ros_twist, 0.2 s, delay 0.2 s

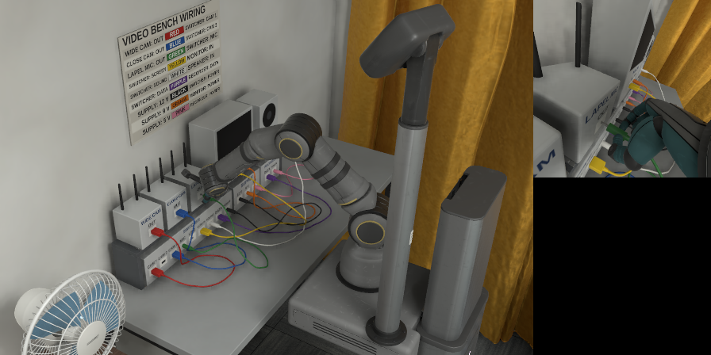R 579 -55 154, 47 0 -88, 0 -100 0, 2, tips 15 28 90, 15 47 91, 5 38 53. Base. Camera -391 1170 1174, 46 -72 -52, -85 -53 0

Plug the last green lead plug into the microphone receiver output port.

twist: {linear: {x: 0.000, y: 0.000, z: 0.000}, angular: {x: 0.00, y: 0.00, z: 0.00}}
gripper: {position: 0.000}
thumb: {thumb_x: 0.000, thumb_y: 0.000, thumb_z: 0.000}
index: {index_x: 0.000, index_y: 0.000, index_z: 0.000}
middle: {middle_x: 0.000, middle_y: 0.000, middle_z: 0.000}
cmd_vel: {linear: {x: 0.000, y: 0.000}, angular: {z: 0.00}}
